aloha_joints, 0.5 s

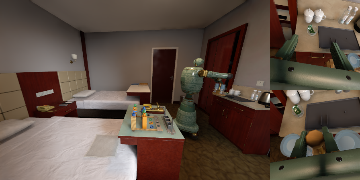R joints 89 21 -95 111 57 -100 -58, 546 -17 1074, 81 9 -58, 11 -99 0, 32. L joints 101 62 -96 130 54 -72 -85, 538 214 1157, 85 -16 -50, -18 -98 0, 71. Torso joints 379. Base. Camera -994 -1721 1342, -3 97 -23, 100 3 -1
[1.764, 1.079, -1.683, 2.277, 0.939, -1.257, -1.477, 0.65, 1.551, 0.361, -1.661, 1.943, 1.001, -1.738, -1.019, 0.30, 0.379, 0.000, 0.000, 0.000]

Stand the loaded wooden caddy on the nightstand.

[1.763, 1.078, -1.683, 2.278, 0.939, -1.259, -1.475, 0.65, 1.554, 0.364, -1.658, 1.950, 1.006, -1.745, -1.016, 0.19, 0.380, -0.132, -0.003, 0.004]
